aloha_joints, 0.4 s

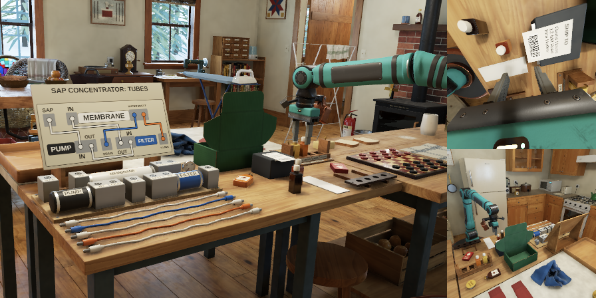R joints 61 5 95 0 80 103, 370 -570 156, 0 -1 -100, 27 -96 1, 52. Base. Camera 1195 840 495, -34 -91 -24, -94 34 5
[1.073, 0.086, 1.652, -0.004, 1.395, 1.796, 0.48, 0.000, 0.000, 0.000]

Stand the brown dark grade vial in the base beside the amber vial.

[0.990, 0.048, 1.753, 0.002, 1.335, 1.878, 0.48, 0.000, 0.000, 0.000]
